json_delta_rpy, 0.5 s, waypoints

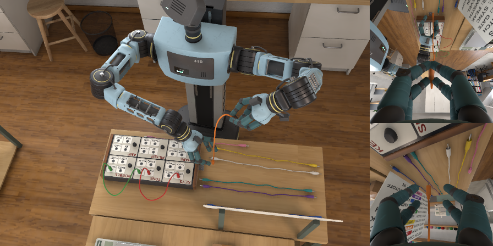R 451 152 142, 14 65 -75, -98 22 0, 46, tips 19 -31 131, 19 31 131, -19 31 132, -19 -31 131. L 446 249 466, 8 -66 -74, 99 13 0, 0, tips 18 4 131, 19 -6 132, -19 -9 131, -19 9 131. Base. Camera 965 296 1383, -45 -19 -87, -26 96 -8

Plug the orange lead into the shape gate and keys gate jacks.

{"right": {"position": {"x": 8.8, "y": 21.1, "z": 6.2}, "rotation": {"roll": 0.4, "pitch": -0.2, "yaw": 0.0}, "grip": 0.31, "thumb": {"thumb_x": 0.0, "thumb_y": 5.5, "thumb_z": -0.5}, "index": {"index_x": 0.0, "index_y": -7.8, "index_z": -1.5}, "middle": {"middle_x": 0.0, "middle_y": -8.0, "middle_z": -1.0}, "ring": {"ring_x": 0.0, "ring_y": 8.3, "ring_z": -1.5}}, "left": {"position": {"x": 0.0, "y": 0.0, "z": 0.1}, "thumb": {"thumb_x": 0.0, "thumb_y": -9.5, "thumb_z": -4.4}, "index": {"index_x": 0.0, "index_y": 15.7, "index_z": -7.5}, "middle": {"middle_x": 0.0, "middle_y": 12.7, "middle_z": -5.8}, "ring": {"ring_x": 0.0, "ring_y": -12.8, "ring_z": -5.9}}}
